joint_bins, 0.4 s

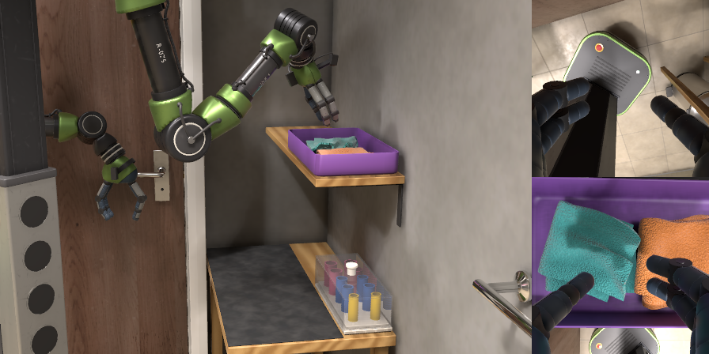R joints 27 8 128 33 -103 108, 506 -395 1224, 30 -30 -90, -61 -79 6, 47, tips 0 -33 145, 12 31 147, -12 31 147. L joints -34 -32 117 23 -52 142, 258 60 955, 0 0 -100, 45 -89 0, 56, tips 0 37 145, 12 -36 147, -12 -36 146. Torso joints 838. Base. Camera -873 -1267 1480, 77 59 -24, 61 -80 0

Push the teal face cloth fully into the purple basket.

112 132 130 102 145 161 104 128 128 128 128 128 128 128 129 128 128 128 128 128 128 128 112 128 128 128 128 128 128 128 128 128 128 128 128 128
